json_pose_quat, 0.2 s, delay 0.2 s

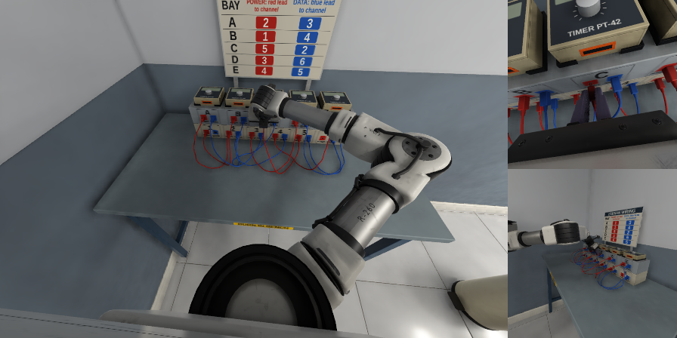R 861 17 124, 64 0 -77, 1 -100 1, 12. Base. Head 5 50. Camera 246 7 544, 64 6 -76, 9 -100 0
{"arm": {"position": [0.861, 0.017, 0.124], "rotation": [0.001, 0.940, 0.005, 0.341], "gripper": 0.012}, "base": [0.000, 0.000, 0.000], "head": [0.088, 0.871]}

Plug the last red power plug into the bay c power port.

{"arm": {"position": [0.876, 0.017, 0.123], "rotation": [0.000, 0.939, 0.006, 0.343], "gripper": 0.000}}
